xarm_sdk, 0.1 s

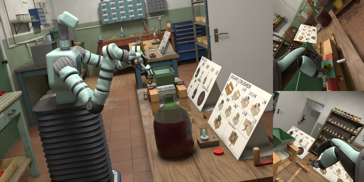R 485 -328 1122, 32 40 -86, 92 8 38, 25, tips 13 20 104, 20 58 105, 5 59 105. L 538 17 965, 10 5 -99, -50 87 0, 26, tips 12 -20 104, 20 -58 105, 5 -59 105. Base. Camera 416 -1802 1409, 1 96 -27, 99 -6 -15
right.set_servo_cartesian([484.7, -327.5, 1121.6, 156.2, -20.3, 103.7])
right.set_gripper_position(269)
right.move_thumb(12.7, 20.3, 104.4)
right.move_index(20.1, 58.3, 105.1)
right.move_middle(5.1, 58.5, 105.1)
left.set_servo_cartesian([538.2, 17.1, 965.4, -180.0, 6.4, -150.3])
left.set_gripper_position(274)
left.move_thumb(12.3, -20.0, 104.4)
left.move_index(19.9, -58.5, 105.2)
left.move_middle(5.2, -58.8, 104.9)
base.move(0.0, 0.0, 0.0)

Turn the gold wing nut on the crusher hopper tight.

right.set_servo_cartesian([484.8, -327.5, 1121.5, 156.3, -20.3, 103.6])
right.set_gripper_position(266)
right.move_thumb(12.7, 19.8, 104.4)
left.set_servo_cartesian([538.2, 17.0, 973.9, -180.0, 6.3, -150.4])
left.set_gripper_position(273)
left.move_thumb(12.4, -20.1, 104.4)
left.move_index(19.8, -59.3, 105.4)
left.move_middle(5.2, -59.2, 104.9)
base.move(0.0, -0.1, 0.0)
